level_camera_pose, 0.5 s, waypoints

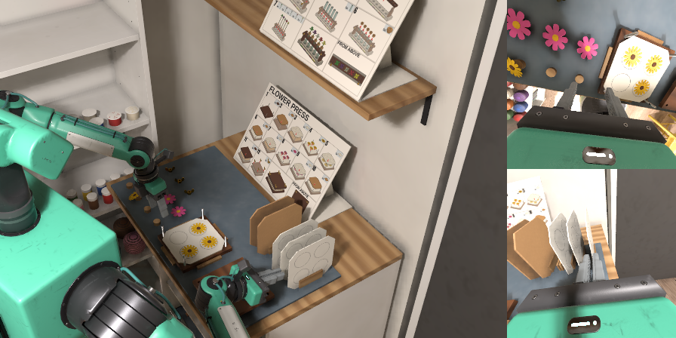R 70 1258 1069, 81 26 53, 55 0 -84, 6. L -280 1276 1342, 16 99 -4, 63 -13 -76, 55. Base. Camera 1366, 0 64 77, 100 0 0
R517814517581526553555500416006 L430819585516599496563487424055 B500500500

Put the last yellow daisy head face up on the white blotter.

R517814518581526553555500416008 L403827618533594492560473425055
